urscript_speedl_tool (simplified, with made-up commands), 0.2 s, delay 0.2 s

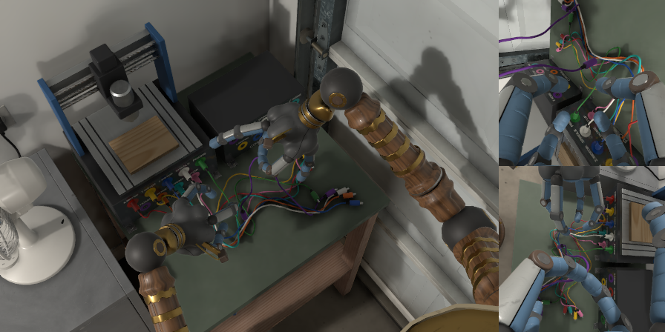R -11 1166 689, -56 82 -7, 1 9 100, 0, tips 0 -4 162, 115 0 177, 0 13 161, -116 0 177. L -120 1314 634, 44 64 63, 32 54 -78, 62, tips 0 41 179, 40 0 179, 0 -40 179, -40 0 179. Base. Camera 2301, -3 87 50, 100 3 0

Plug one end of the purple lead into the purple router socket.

right: speedl(in_tool([0.000, 0.000, 0.000, 0.00, 0.00, 0.00]), a=5)
right: rq_move(255)
right: set_thumb([0.000, 0.000, 0.000])
right: set_index([0.000, 0.000, 0.000])
right: set_middle([0.000, 0.000, 0.000])
right: set_ring([0.000, 0.000, 0.000])
left: speedl(in_tool([0.000, 0.000, 0.000, 0.00, 0.00, 0.00]), a=5)
left: rq_move(174)
left: set_thumb([0.000, 0.000, 0.000])
left: set_index([0.000, 0.000, 0.000])
left: set_middle([0.000, 0.000, 0.000])
left: set_ring([0.000, 0.000, 0.000])
set_base([0.000, 0.000, 0.00])
